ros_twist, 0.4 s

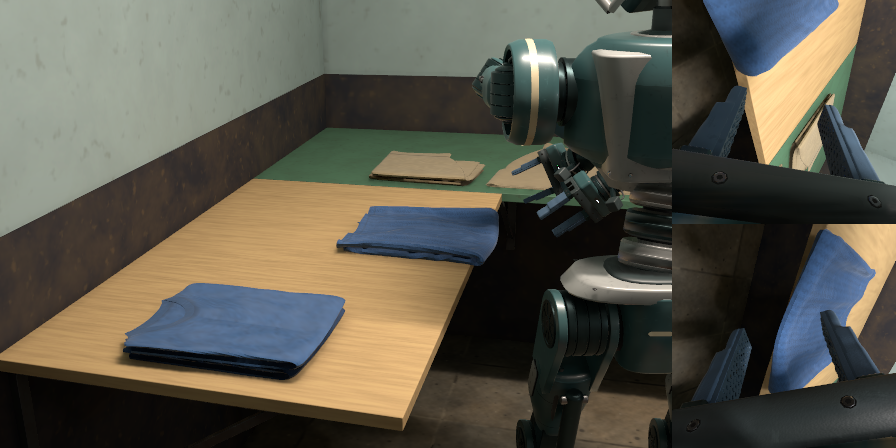R 353 98 877, 5 79 -61, -36 58 73, 59. L 510 135 915, 42 75 -51, 38 37 85, 60. Base. Camera -1407 457 1489, 94 6 -33, 5 -100 -3

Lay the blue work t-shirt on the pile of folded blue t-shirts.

right_twist: {linear: {x: -0.038, y: 0.089, z: -0.059}, angular: {x: 0.33, y: 0.25, z: -0.32}}
right_gripper: {position: 0.059}
left_twist: {linear: {x: -0.015, y: 0.006, z: -0.080}, angular: {x: 0.14, y: -0.18, z: 0.29}}
left_gripper: {position: 0.060}
cmd_vel: {linear: {x: 0.000, y: 0.000}, angular: {z: 0.000}}
